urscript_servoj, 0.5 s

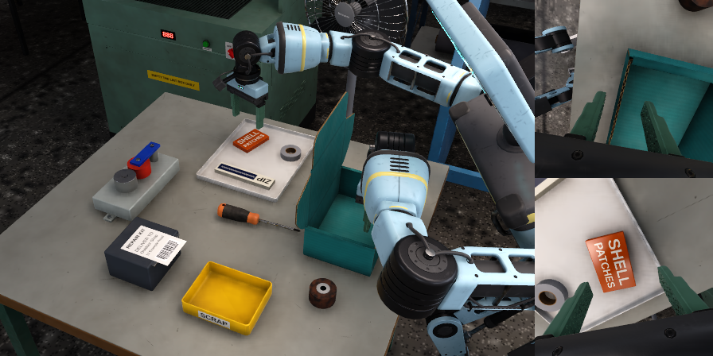R joints 134 41 -102 45 -81 91 -42, 657 -462 77, 0 0 -100, 71 -71 0, 80. L joints 134 13 -88 114 101 -90 -16, 378 -5 92, 0 1 -100, 89 -45 -1, 44. Torso joints 300. Base. Camera 649 856 948, -3 -77 -64, -100 3 1
servoj([2.3317, 0.7173, -1.7805, 0.7857, -1.4165, 1.5913, -0.7308]) # right
rq_move(70) # right
servoj([2.3443, 0.2353, -1.5368, 1.9904, 1.7682, -1.5755, -0.2765]) # left
rq_move(153) # left
set_torso([0.300])
set_base([0.000, 0.000, 0.0000])

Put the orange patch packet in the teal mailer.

servoj([2.3310, 0.2392, -1.5491, 2.0025, 1.7497, -1.5649, -0.2619]) # left
rq_move(245) # left
set_base([0.000, 0.000, -0.0001])
